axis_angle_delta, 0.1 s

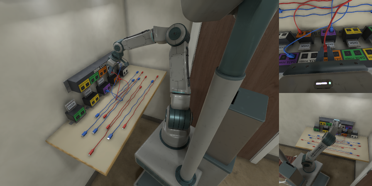R 640 -71 202, 48 14 -87, -29 96 0, 11. Base. Camera -93 442 676, 52 -58 -62, -77 -64 -4

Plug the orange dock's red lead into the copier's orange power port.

position: 1.3 0.3 -0.1; rotation: -0.18 -0.30 -0.94 1.2; gripper: 0.0
base: 0.0 0.0 0.0
